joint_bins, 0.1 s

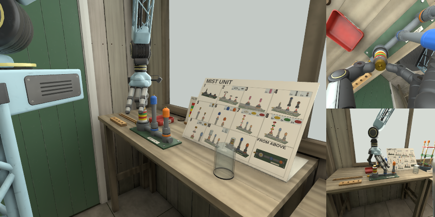R joints 48 42 42 125 -54 34 -153, 565 -118 122, 0 0 -100, -99 -13 0, 26, tips 0 -26 158, 30 125 157, 0 23 161, -30 122 160. Torso joints 544. Camera -216 -461 312, 93 28 -23, 28 -96 -1

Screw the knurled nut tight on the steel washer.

125 126 124 128 132 126 142 17 128 130 127 128 126 130 128 125 126 128 125 131 128
